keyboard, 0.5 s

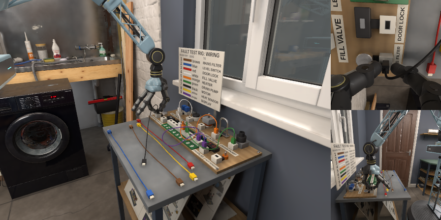R -51 385 1016, 0 100 -1, -88 0 -47, 14, tips 0 -19 176, 30 122 159, 0 18 178, -30 125 157. Base. Camera 447, -1 36 93, 100 2 0

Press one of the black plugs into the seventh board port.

> x14 thumb 0 16 -7 index 0 -5 5 middle 0 -22 -9 ring 0 -7 6
